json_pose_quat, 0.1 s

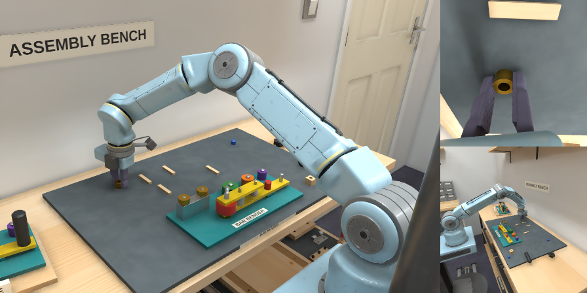R 690 128 28, 0 0 -100, -97 -25 0, 21. Base. Camera -161 614 622, 64 -63 -44, -68 -73 5
{"arm": {"position": [0.690, 0.128, 0.028], "rotation": [0.002, -0.791, 0.612, 0.000], "gripper": 0.021}, "base": [0.000, 0.000, 0.000]}

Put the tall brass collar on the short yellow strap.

{"arm": {"position": [0.681, 0.124, 0.042], "gripper": 0.012}, "base": [0.000, 0.000, 0.001]}
